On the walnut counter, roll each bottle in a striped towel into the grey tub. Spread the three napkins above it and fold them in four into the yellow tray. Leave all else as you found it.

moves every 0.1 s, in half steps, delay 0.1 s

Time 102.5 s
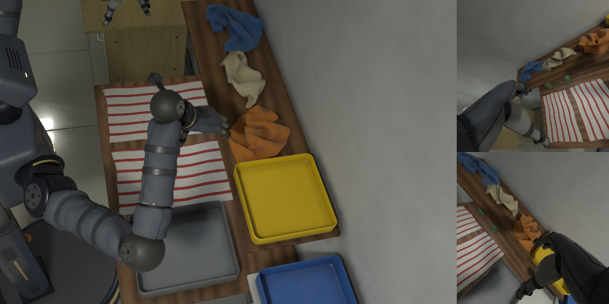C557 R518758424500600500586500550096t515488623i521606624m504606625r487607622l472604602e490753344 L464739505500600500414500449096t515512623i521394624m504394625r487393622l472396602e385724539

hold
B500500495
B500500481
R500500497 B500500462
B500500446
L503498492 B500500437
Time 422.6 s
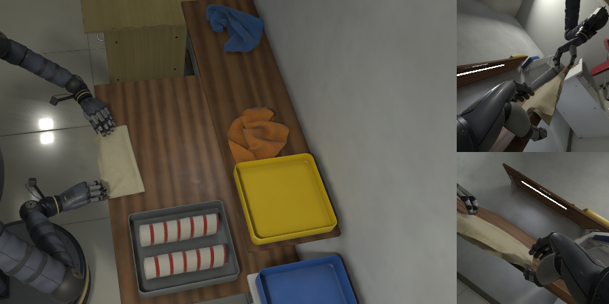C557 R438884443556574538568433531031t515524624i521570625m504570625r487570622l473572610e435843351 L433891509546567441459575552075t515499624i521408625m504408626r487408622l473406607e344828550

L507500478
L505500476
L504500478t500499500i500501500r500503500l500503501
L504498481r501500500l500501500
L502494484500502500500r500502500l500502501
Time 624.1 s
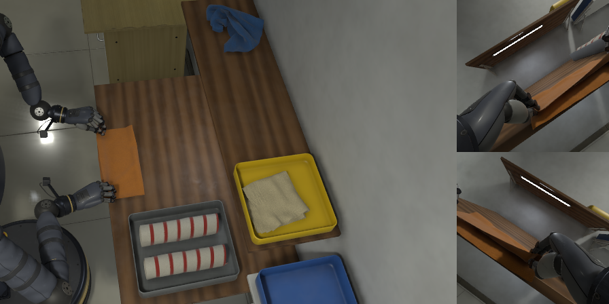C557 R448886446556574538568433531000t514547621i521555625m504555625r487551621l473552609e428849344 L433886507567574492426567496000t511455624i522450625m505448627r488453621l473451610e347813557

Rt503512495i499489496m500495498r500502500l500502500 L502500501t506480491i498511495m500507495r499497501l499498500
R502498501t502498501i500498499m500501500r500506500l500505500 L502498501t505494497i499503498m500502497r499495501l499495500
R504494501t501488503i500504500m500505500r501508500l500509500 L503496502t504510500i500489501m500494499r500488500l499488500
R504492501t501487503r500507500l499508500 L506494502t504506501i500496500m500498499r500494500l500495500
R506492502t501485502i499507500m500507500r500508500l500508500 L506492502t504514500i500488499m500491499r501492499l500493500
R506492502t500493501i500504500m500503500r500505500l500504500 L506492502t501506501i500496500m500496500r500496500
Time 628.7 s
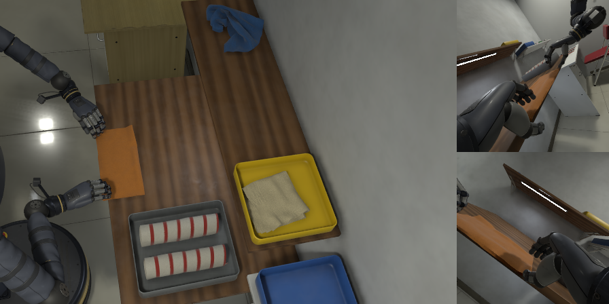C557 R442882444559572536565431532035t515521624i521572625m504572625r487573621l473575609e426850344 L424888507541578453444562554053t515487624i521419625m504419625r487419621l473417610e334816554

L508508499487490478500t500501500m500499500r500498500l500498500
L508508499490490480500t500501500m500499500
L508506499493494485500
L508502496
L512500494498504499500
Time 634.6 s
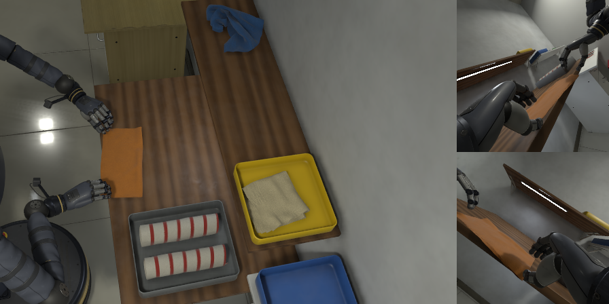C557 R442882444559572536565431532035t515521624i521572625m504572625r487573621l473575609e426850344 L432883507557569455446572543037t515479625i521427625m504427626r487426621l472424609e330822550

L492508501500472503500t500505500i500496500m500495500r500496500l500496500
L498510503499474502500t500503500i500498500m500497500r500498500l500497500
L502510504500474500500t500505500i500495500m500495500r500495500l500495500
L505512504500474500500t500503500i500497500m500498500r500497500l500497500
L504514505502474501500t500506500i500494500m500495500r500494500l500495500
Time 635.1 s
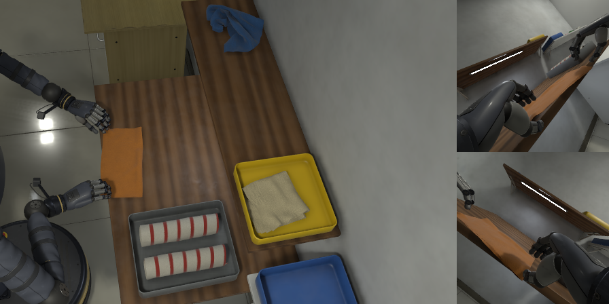C557 R442882444559572536565431532035t515521624i521572625m504572625r487573621l473575609e426850344 L431885509565570471436571528049t515485625i521421626m504421626r487421621l472418609e320828543

L504512505502474501500t500503500i500497500m500497500r500497500l500498500
L505512504500476500500t500505500i500495500m500494500r500495500l501497500
L505512504500476500500m500497500l500497500
L506514502500476500500t501505500i500495500m500496500r500495500l500497500
L506516499500478500500m500497500l500499500
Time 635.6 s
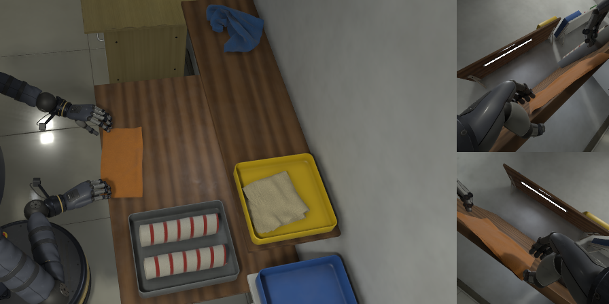C557 R442882444559572536565431532035t515521624i521572625m504572625r487573621l473575609e426850344 L433889511570571486431571513061t515491625i521415626m504415626r487414621l473412609e312840528

L508516496500482500500l500498499
L508514496502484501500
L507510498502488501500
L504506498500494500500l500501501
hold
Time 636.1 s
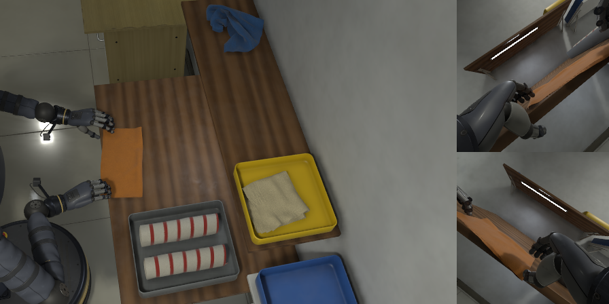C557 R442882444559572536565431532035t515521624i521572625m504572625r487573621l473575609e426850344 L435892511570571497429570503067t515494625i521412626m504412626r487412621l472410608e310848516

Ll500500501
Ll500499500
hold
hold
L501502498
L503504500500498500500
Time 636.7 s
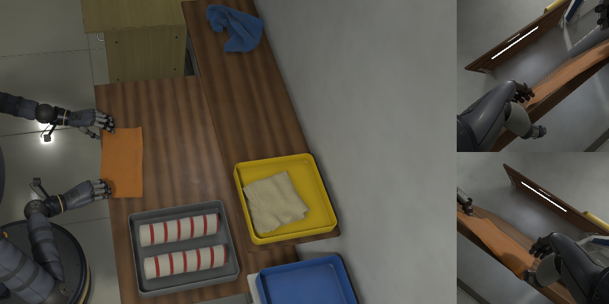C557 R442882444559572536565431532035t515521624i521572625m504572625r487573621l473575609e426850344 L435893511571571497429571503067t515494625i521412626m504412626r487412621l473410609e310848516

L504506498
L504506498
L504506498
hold
hold
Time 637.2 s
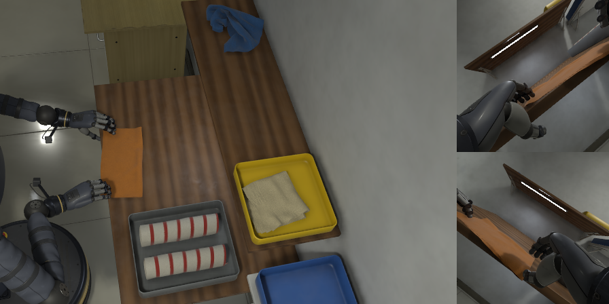C557 R442882444559572536565431532035t515521624i521572625m504572625r487573621l473575609e426850344 L436894510571571497429571502067t515494625i521412626m504412626r487412621l472410609e311849514

L500500500
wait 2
L500502500
L500508500
L500512500
L500512500
L500512500m500501500
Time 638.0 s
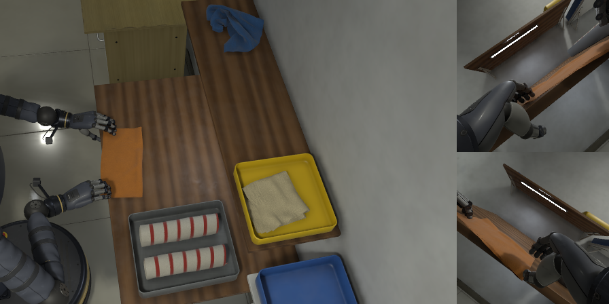C557 R442882444559572536565431532035t515521624i521572625m504572625r487573621l473575609e426850344 L436895510571570497430571502069t515494625i521411625m504410626r487412621l472410609e312850514

L502512501
L500510500m500503500
L497510498i500503500m500504500
L492510497i500504500
L490510497500500503500i500505500m501506499
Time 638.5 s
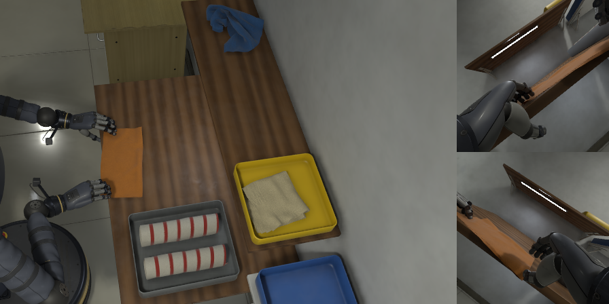C557 R442882444559572536565431532035t515521624i521572625m504572625r487573621l473575609e426850344 L436896510572570497430572502071t515494625i521409625m504408625r487412621l472410609e312850514

L488510496
L486510495i500507501m501507500
L485512497m500507500
L484512495i500508500m500508500
L484512495m500509500
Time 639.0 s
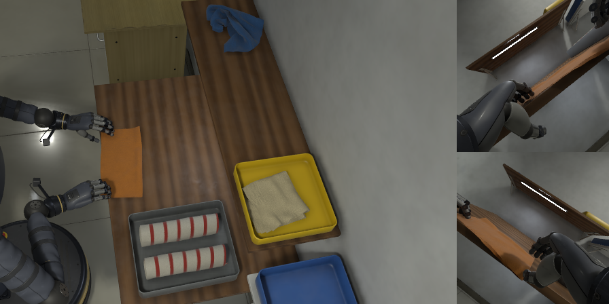C557 R442882444559572536565431532035t515521624i521572625m504572625r487573621l473575609e426850344 L433896509572569498431572503071t515494625i521408625m504408625r487412621l472410609e310849513

L484512495i500509500
L484514495i500509501m500510500
L484514495
L484514495i499509501m500510500
L484514495i499510501m500510500
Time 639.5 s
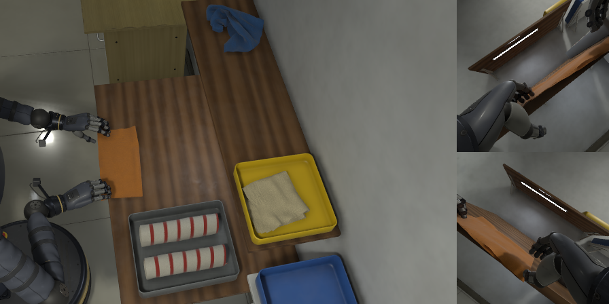C557 R442882444559572537565431532035t515521624i521572625m504572625r487573621l473575609e426850344 L430896508572569498431572503069t515494625i521410625m504410625r487412621l472410609e306848512

L484514495m501511500
L484514495i500510500
L485514497i501511500
L487514498
L488514499m500511499
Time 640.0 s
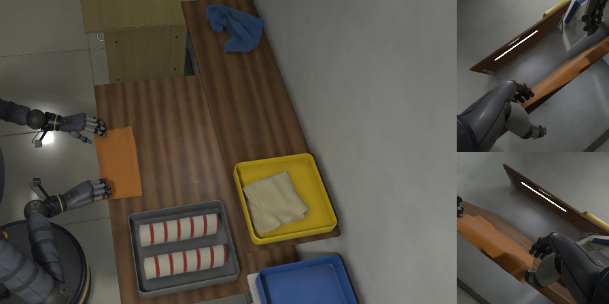C557 R442882444559572537565431532035t515521624i521572625m504572625r487573621l473575609e426850344 L427895507573569498431573503068t515494625i521411626m504411626r487412621l472410609e304847511

hold
hold
hold
Li500509500m500510499
hold
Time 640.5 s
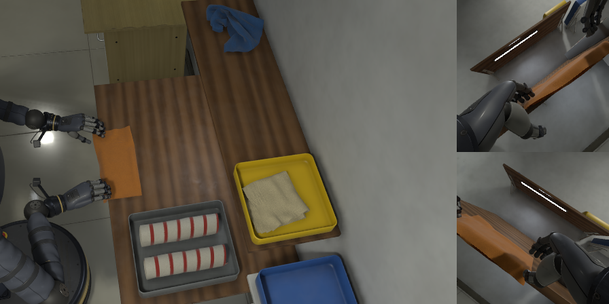C557 R442882444559572537565431532035t515521624i521572625m504572625r487573621l473575609e426850344 L426895507573569498431573503067t515494625i521412625m504412625r487412621l472410609e304846511

Li500509500
Li500509500
Li500509500
Li500509499
L497514500t500497500i500504500m500505500r500502500l500502500
L497512500499500502500t500495500m500503500r500506500l500506500
L500510500498500499500t500498499i500502500m500501500r500504500l500504500
L504506501t499497500i500501500m500501500r500503500l500502500
L504504501t500497500i500504500m500502500r500502500l500501500
L506500499t500489500i500509501m500505500r500503500l500502500
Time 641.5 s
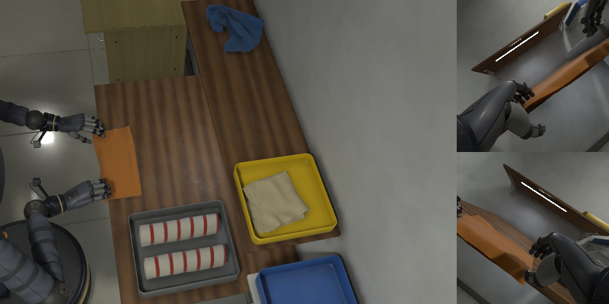C557 R442882444559572536565431532035t515521624i521572625m504572625r487573621l473575609e426850344 L427895507574568497432574502063t515489625i521412625m504411625r487417621l473415609e304847511

L506500499t500489499i500509500
L506500499t500493499i500508500m500505500r500503500l500502500
L504500501t500494499i500509500m500506500r500505500l500504500
L504500501t500500501i500499500m500504500l500504500
L506500499t500499501i500498500m500511500r500505500l500505500
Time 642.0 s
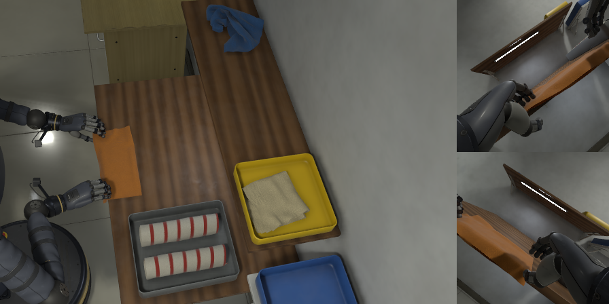C557 R442882444559572536565431532035t515521624i521572625m504572625r487573621l473575609e426850344 L428894507573568497432573502045t515478624i521419625m504418625r487423621l473420609e305847511

L506500499t500499501m500511500r500505500l500505500
L504498501t500497499i500505500m500501500r500501500l500501500
L504500501t500498500i500504500m501500500r500503500l500504500
L504500501t500497500i500512500m500499500r500505500l500505500
L504496498i500512500
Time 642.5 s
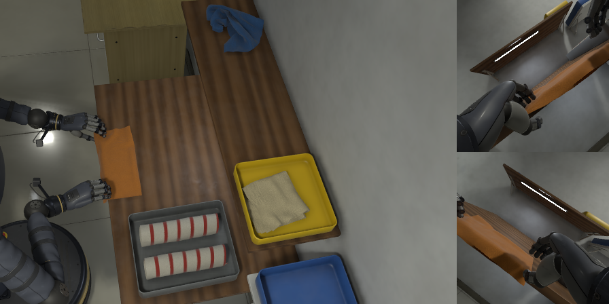C557 R442882444559572536565431532035t515521624i521572625m504572625r487573621l473575609e426850344 L429893507573568497432573502039t515476624i521422625m504421625r487428622l473427609e305847511

L503492500t500497500i500512500r501500500l499505500
L501492498t500496500i500512500r500498500l499505500
L500494500i500507500r500498500l500505500
L500494500t499496500i500509499l500505500
L501492498t499496500i500509499l500505500
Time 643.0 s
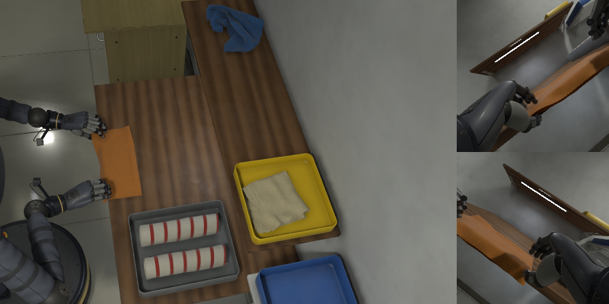C557 R442882444559572536565431532035t515521624i521572625m504572625r487573621l473575609e426850344 L430891507573568497432573502029t516471624i521433626m504422626r487428622l472434609e305847511

L501492498i500508499l500505500
L501492498t500496500i500507500l500505500
L503492500t500496500i500506500l500505500
L503492500t500496500i500507500l500505500
Lt500496500i500507499l500505500
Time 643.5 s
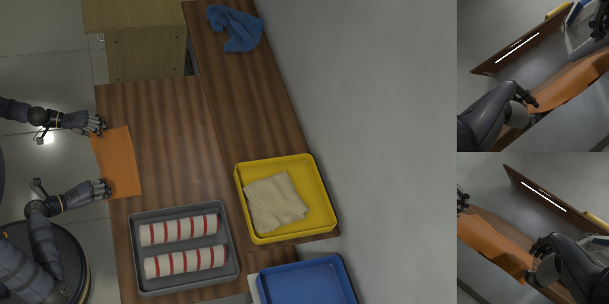C557 R442882444559572536565431532035t515521624i521572625m504572625r487573621l473575609e426850344 L430889506573569497431573502017t515465624i521444626m504422626r487428622l472442609e305847511

Lt500496500i500508499l500505500
Lt500496500i500507498l500505500
Lt500495500l500505500
Lt500494499i499503499
L502502501t500492499
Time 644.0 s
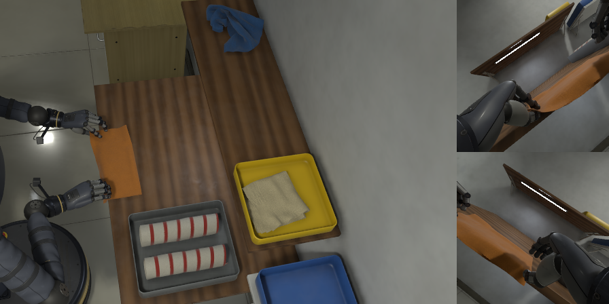C557 R442882444559572536565431532035t515521624i521572625m504572625r487573621l473575609e426850344 L430888506573568497432573502012t515463626i522450626m504422626r487428622l472450609e305847511

Lt501488496i499508497m500503499r500501500l500491500
hold
hold
Lr500501500l500498500
hold
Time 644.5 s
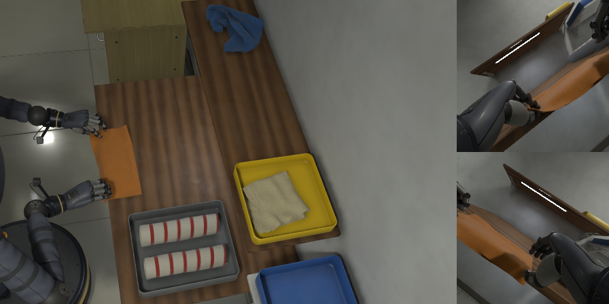C557 R442882444559572536565431532035t515521624i521572625m504572625r487573621l473575609e426850344 L430888506573568497432573502010t514462625i523450626m504424625r487430622l472442609e305847511

hold
Lr500501500
hold
R502496501499498502500
R503490502496494502500i500501500m500501500 L500500500r500501500
R508482506494488505500 L502498501500500497500
R510476507490482507500t500499500r500501500l500501500 L503496500501498496500
R512470507487478510500 L503494500501498496500
R514466508486476512500m500501500 L503492500501498496500
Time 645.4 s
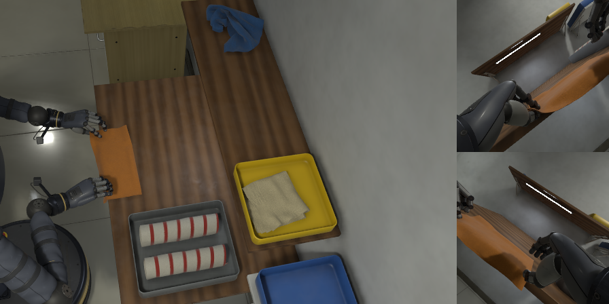C557 R443878445552577537564436543037t515521624i521573625m504573625r487573621l473575609e431844341 L430888506574567498433574502010t514462625i522451625m504424625r488432621l472442609e304847510

R514464511485476514500 L504494501500500493500r500501500
R514464511483476513500t500499500i500501500e548442493 L506494502500500493500
R515466513484474511500e548438496 L508496503500498493500
R515466513484474511500e544436498 L512494504500498493500i498506498
R515466513486476512500e542434501 L515496503500498493500
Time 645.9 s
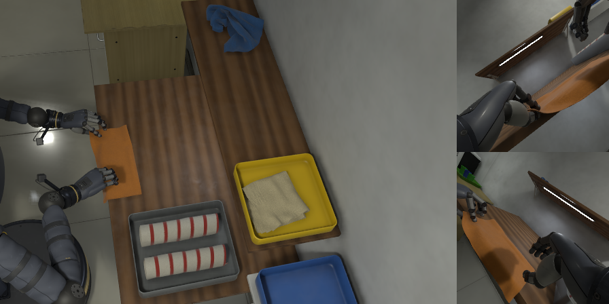C557 R446870448534587536558451565038t515520624i521574625m504574625r487574621l473576609e443829339 L430887506577564499436577501011t514464625i522452625m504424625r488432621l472442609e304848508

R517468515486476512500r500501500l500501500 L518496506499498492500
R517470517484474511500 L521498505500500490500
R520470517484476511500 L524498505502500491500
R518474516486478512500 L525498506502500491500
R516480512487482510500t500499500m500501500 L528498506500498490500
